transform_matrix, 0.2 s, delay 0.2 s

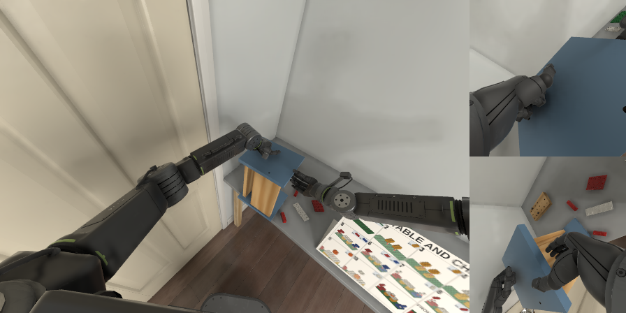R 553 -175 1075, 60 80 4, 40 -25 -88, 55, tips 13 6 105, 18 74 106, 3 73 105, -10 73 102, -23 87 86. L 642 -52 1063, 4 -2 -100, -79 61 -4, 0, tips 62 -73 57, 18 -35 54, 5 -49 61, -8 -31 49, -17 -31 46. Base. Camera 133 8 1599, 68 8 -73, 12 -99 0
right matrix: 0.695 0.399 0.598 0.553 -0.545 -0.249 0.800 -0.175 0.469 -0.882 0.045 1.075; gripper: 0.055; thumb: 0.013 0.006 0.105; index: 0.018 0.074 0.106; middle: 0.003 0.073 0.105; ring: -0.010 0.073 0.102; little: -0.023 0.087 0.086
left matrix: -0.615 -0.787 0.041 0.642 -0.789 0.615 -0.019 -0.052 -0.010 -0.044 -0.999 1.063; gripper: 0.000; thumb: 0.062 -0.073 0.057; index: 0.018 -0.035 0.054; middle: 0.005 -0.049 0.061; ring: -0.008 -0.031 0.049; little: -0.017 -0.031 0.046
base: 0.000 0.000 0.000

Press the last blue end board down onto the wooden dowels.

right matrix: 0.684 0.491 0.540 0.513 -0.444 -0.306 0.842 -0.222 0.578 -0.816 0.009 1.082; thumb: 0.013 0.005 0.105; index: 0.018 0.073 0.106; middle: 0.003 0.074 0.105; little: -0.023 0.084 0.089
left matrix: -0.614 -0.788 0.036 0.629 -0.789 0.614 -0.019 -0.041 -0.008 -0.040 -0.999 1.091; middle: 0.004 -0.053 0.062; ring: -0.009 -0.031 0.049
